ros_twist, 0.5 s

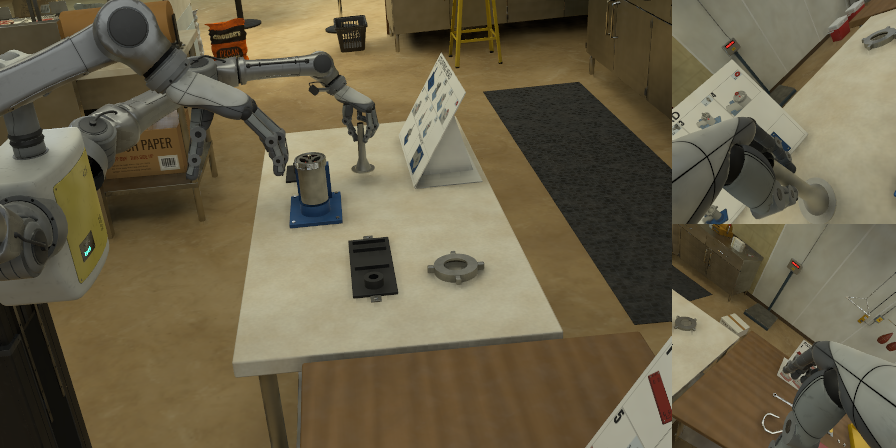R 524 -425 1390, 0 0 -100, 100 0 0, 104, tips 9 -10 133, 25 112 135, 7 113 135, -11 113 131. L 713 645 1014, 0 0 -100, -96 28 0, 12, tips 16 -34 134, 26 -63 135, 7 -61 135, -11 -45 61. Base. Camera 694 -1438 1794, -3 89 -45, 100 -1 -10

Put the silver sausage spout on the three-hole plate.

right_twist: {linear: {x: -0.001, y: 0.000, z: 0.001}, angular: {x: 0.00, y: 0.00, z: 0.00}}
right_gripper: {position: 0.104}
right_thumb: {thumb_x: 0.000, thumb_y: 0.000, thumb_z: 0.000}
right_index: {index_x: 0.000, index_y: 0.000, index_z: 0.000}
right_middle: {middle_x: 0.000, middle_y: 0.000, middle_z: 0.000}
right_ring: {ring_x: 0.000, ring_y: 0.000, ring_z: 0.000}
left_twist: {linear: {x: -0.061, y: -0.087, z: 0.096}, angular: {x: 0.01, y: 0.00, z: -0.06}}
left_gripper: {position: 0.000}
left_thumb: {thumb_x: 0.000, thumb_y: 0.000, thumb_z: 0.000}
left_index: {index_x: 0.000, index_y: 0.000, index_z: 0.000}
left_middle: {middle_x: 0.000, middle_y: 0.000, middle_z: 0.000}
left_ring: {ring_x: 0.000, ring_y: -0.004, ring_z: -0.001}
cmd_vel: {linear: {x: 0.000, y: 0.000}, angular: {z: 0.000}}
